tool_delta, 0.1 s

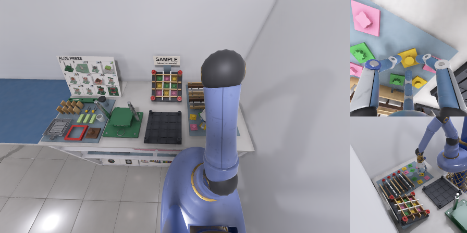R 203 692 392, 0 100 1, -100 0 7, 37, tips 0 -26 147, 23 13 147, -23 13 146. Base. Head 1 57. Camera 735, 0 84 54, 100 0 0

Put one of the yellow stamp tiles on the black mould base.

R500500505t500500499i500500500m500500500 B500500500
